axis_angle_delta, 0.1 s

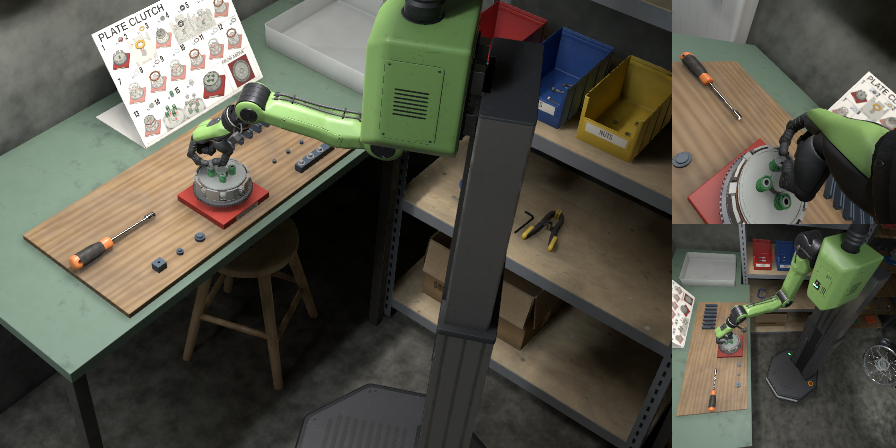R 503 -215 966, 0 0 -100, 98 -18 0, 0, tips 12 37 106, 24 54 109, 7 45 69, -10 42 62. Base. Camera -66 1304 2317, 13 -71 -69, -98 -21 4

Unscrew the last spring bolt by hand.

position: 0.0 -0.1 -0.2; rotation: -0.38 0.93 0.01 0.1; thumb: -0.3 -0.1 -0.1; index: 0.4 0.1 -0.1; middle: 0.0 0.0 -0.1; ring: 0.0 0.0 0.0
base: 0.0 0.0 0.0
